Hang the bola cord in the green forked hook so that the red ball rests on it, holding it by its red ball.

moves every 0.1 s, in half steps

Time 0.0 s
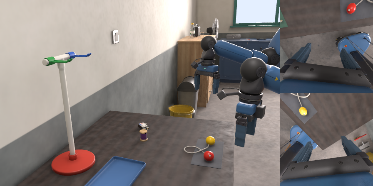C518 R580600558498600499431499573094e659562565 L584607441497600500563502578094e660573459

hold
R501500506500502500500 L499502507501502502500
R500500518500504500500 L495506518504506503470
R498500534500508500500 L487514537506514504500
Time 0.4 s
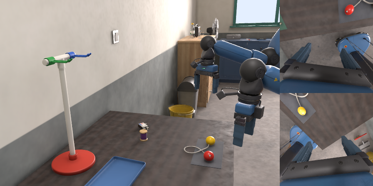C518 R580600561498600499433499574094e659562566 L583608444495600502566502575089e660574459

R498500552500512500500 L479526559510524506500
R500500569500514500500 L474538579512532512500
R502500579500516500500 L469548592514536515500
R504498582500518500500 L468554595515538517500
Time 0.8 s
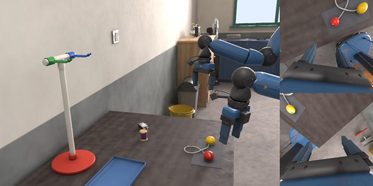C518 R580600577498600499442499581094e659562571 L577617462489599513582502557064e661574462

R508498582500520500500 L469560592514540520500
R510500577500518500500 L472564580512536521500
R510500568502516499500 L475562563511530519500
R510498553502512499500 L480550543509524514500
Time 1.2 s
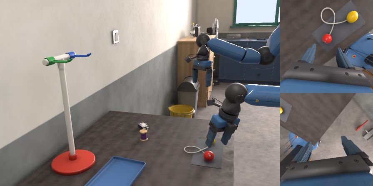C518 R582600593498600500453499588094e659562578 L571631478481595525593510535064e662574464

R508498536500508500500 L486534522505516511500
R505500520 L494518510
hold
L500500500501500502500
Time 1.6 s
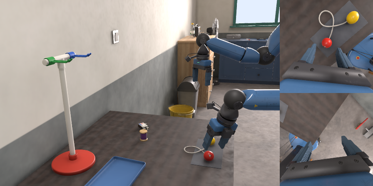C518 R583600597498600499455500589094e660562580 L569635480479594527594513530064e662574464

hold
hold
L501504502
L499510503
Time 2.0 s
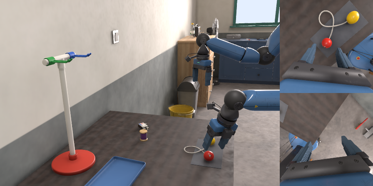C518 R583600596498600500455499589094e660562580 L569636481478594528594513530064e662574464

L496522506
L492536511
L491542513500502500500
L491542513
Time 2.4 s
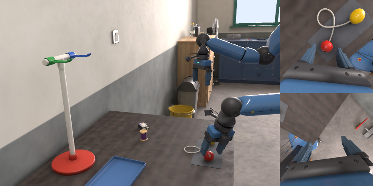C518 R583600596498600500455499589094e660562580 L568644483479594528595513529064e659574465

L492536511
L493528508
L498516505
L501506502
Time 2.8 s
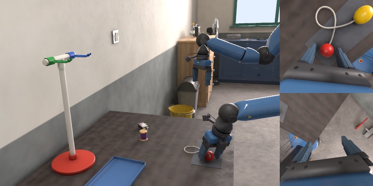C518 R583600596498600500455499589094e660562580 L566649485478594528595513529064e656573465

hold
L500498500500500500464
hold
hold
hold
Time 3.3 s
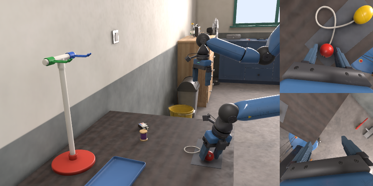C518 R583600596498600500455499589094e660562580 L566649485478594528595513529047e656573465

hold
hold
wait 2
R500498500
R500490500e500490500 L500490500e502490499
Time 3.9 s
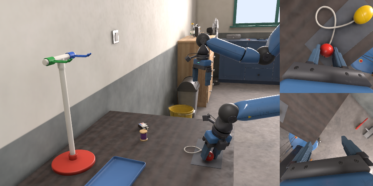C518 R583600596498600500455499589094e660562580 L566649485479594528595513529040e656573465

R500474500e502474499 L500474500e502474499
R500458500e500462500 L502458499e502462499
R502448499e500458500 L502448499e504460500
R502448499e500458500 L502448499e504460500
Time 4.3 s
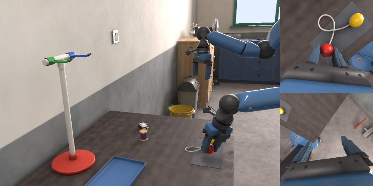C518 R583590596498600500455499589094e659555580 L566639485478594528595513530040e657566465

R500456500e500458500 L500454500e502460499
R500462500e500460500 L500462500e500460500
R500462500e502462499 L500464500e500460500
R500464500e502462499 L500464500e500460500
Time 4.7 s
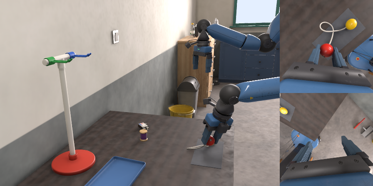C518 R583581596498600500455499589094e659546580 L566630484478594528595513529040e657557465

R501472502e504462498 L500470500e498460501
R501486502e504476498 Le498474501
hold
hold
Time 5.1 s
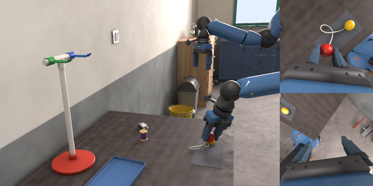C518 R583579597498600500455499589094e660541580 L566628485478594528595513529040e656551465

hold
L500498500
R502498499
L504488503499504503500
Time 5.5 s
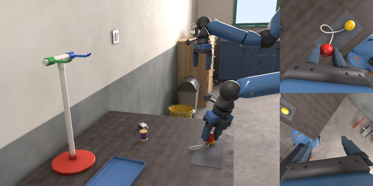C518 R583579597498600500455499589094e660541580 L566627485478594528595513529040e656551465

L504478509497508504500
L509464524495518507500
L516452543492528511500
L521442563488536512500
